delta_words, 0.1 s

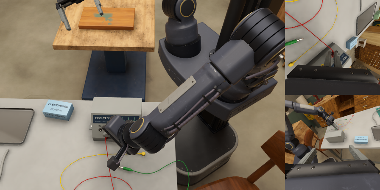R -191 495 699, 37 52 -77, -91 35 -21, 110. L -102 683 371, -53 75 40, -63 -66 40, 8. Camera 761, 0 79 61, 100 0 0

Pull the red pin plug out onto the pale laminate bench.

R right 0 L left 1 up 4 near 7 close 8
